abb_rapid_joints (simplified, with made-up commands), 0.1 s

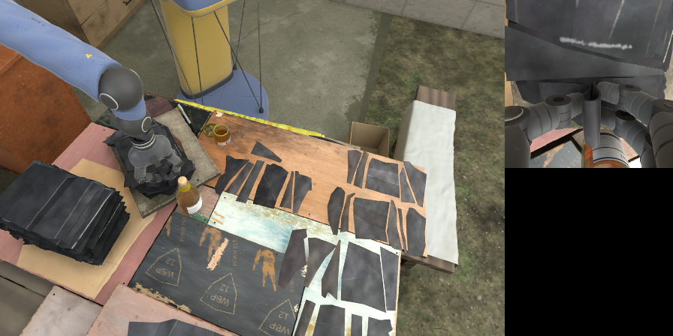R joints 117 75 -128 106 -76 4 34, 625 -610 778, 0 3 -100, 9 100 3, 8, tips 0 -14 171, 15 17 174, -15 17 175. Torso joints 568. Camera 1189 -718 1651, -41 32 -85, 62 78 0
MoveAbsJ [117.3,75.2,-127.7,105.8,-76.5,4.5,33.7], v10, fine, tool0;
g_MoveTo 8.1;
Set_thumb [0.0,-13.8,170.9];
Set_index [15.2,16.6,174.2];
Set_middle [-15.2,17.0,174.5];
Set_torso [567.7];

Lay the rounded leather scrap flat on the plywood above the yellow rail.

MoveAbsJ [117.8,74.9,-128.5,106.3,-76.8,3.6,34.4], v40, fine, tool0;
g_MoveTo 0.0;
Set_thumb [0.0,-4.7,168.3];
Set_index [15.2,6.6,171.7];
Set_middle [-15.2,6.0,172.0];
